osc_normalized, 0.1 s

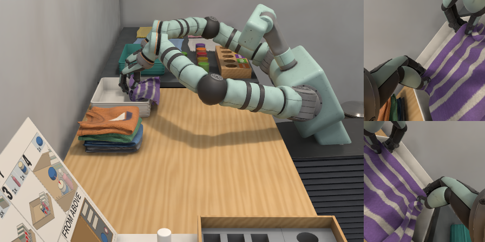R 745 -77 79, 4 1 -100, 99 13 4, 0, tips 19 39 102, 19 52 106, 5 43 103. L 744 69 79, 4 0 -100, -99 12 -4, 0, tips 14 -37 102, 17 -49 105, 3 -47 104. Base. Camera 556 1690 662, 0 -92 -40, -100 0 0

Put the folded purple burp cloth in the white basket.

[0.026, 0.000, -0.035, 0.001, 0.007, 0.000, 1.00, 0.000, 0.000, 0.000, 0.000, 0.000, 0.000, 0.000, 0.000, 0.000, 0.028, -0.003, -0.032, 0.001, 0.005, 0.000, 1.00, 0.000, 0.000, 0.000, 0.000, 0.000, 0.000, 0.000, 0.000, 0.000, 0.000, 0.000, 0.000]
